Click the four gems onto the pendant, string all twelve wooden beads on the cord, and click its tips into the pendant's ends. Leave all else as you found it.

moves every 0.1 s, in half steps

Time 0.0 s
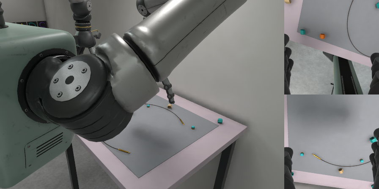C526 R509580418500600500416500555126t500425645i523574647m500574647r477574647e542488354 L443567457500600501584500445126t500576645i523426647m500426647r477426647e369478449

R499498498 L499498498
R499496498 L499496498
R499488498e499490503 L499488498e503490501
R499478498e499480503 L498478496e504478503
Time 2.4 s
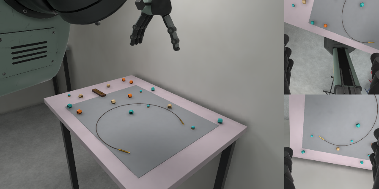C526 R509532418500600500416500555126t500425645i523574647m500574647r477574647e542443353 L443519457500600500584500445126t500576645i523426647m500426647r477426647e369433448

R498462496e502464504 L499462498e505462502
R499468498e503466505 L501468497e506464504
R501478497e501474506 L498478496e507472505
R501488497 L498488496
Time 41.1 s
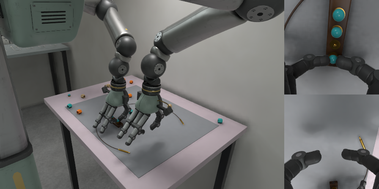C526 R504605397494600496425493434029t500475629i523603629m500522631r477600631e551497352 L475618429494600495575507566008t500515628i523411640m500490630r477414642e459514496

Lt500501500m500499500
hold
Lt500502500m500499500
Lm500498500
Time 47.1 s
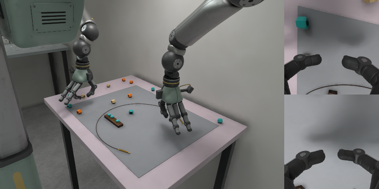C526 R527608422501600498550498413018t500481629i523602630m500517631r477599632e552491370 L430610472495600495568507573029t500525629i523397629m500477631r477397629e410503537

R535502539502406496500e497504524 L406498584500492500500e319464529
R536504537499406496500 L411498577500492500500e306478502
R536504540499410496500 L420498569500494500500e314488479
R539502543499414496500 L432498561e346490466
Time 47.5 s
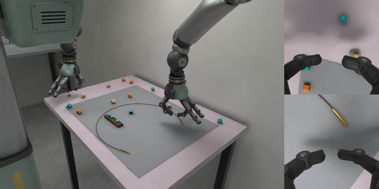C526 R535609431505600500594496465018t500481629i523602630m500517631r477599632e552490377 L411610490496600494564507577029t500525629i523397629m500477631r477397629e369498538

R540504542497420497500 L446498548
R539504540497434497500 L472498525503498500500
R534504534500450497500e489466556 L493498507
R520502519501472499500i500501499e489464548 L501498499500500500500
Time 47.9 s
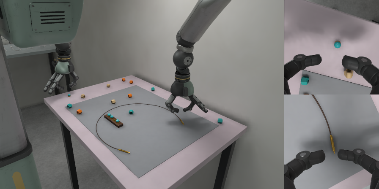C526 R543610440507600501599493515018t500481629i523602630m500517631r477599632e550485388 L404610497496600495563507578029t500525629i523397629m500477631r477397629e355496534

Re493482519
hold
R499498496500500500500
R500498497
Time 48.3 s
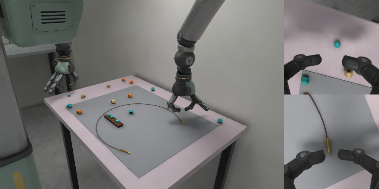C526 R544610441507600501598493519018t500481629i523602630m500517631r477599632e549483390 L404610497496600494563507577029t500525629i523397629m500477631r477397629e355495534

hold
hold
hold
L500498497
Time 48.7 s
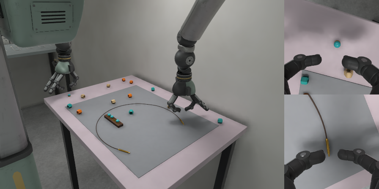C526 R544610441507600501598493519018t500481629i523602630m500517631r477599632e549483390 L404610497496600494563507577029t500525629i523397629m500477631r477397629e355495534

L502498496
hold
hold
hold
R495528497500498500500t500501499i500501499m500498499 L497536505t500496500m500504500
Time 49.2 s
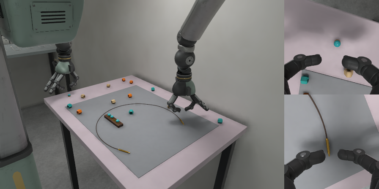C526 R544610441507600501598493519018t500481629i523602630m500517631r477599632e549483390 L404610496496600495563507577029t500525629i523397629m500477631r477397629e355495534

R490554495500496500500t500503499i500499500m500495498r500502498 L497568511t500494500m500505500
R493550495t500501500i500501499m500499500r500503497e488522532 L498560510m500505500
R499530499t500502499i500501499m500497499r500503498e490510528 L498534504m500505500
R499512499t500500501i500504496m500502501r500504496 L499512499t500497500m500505500
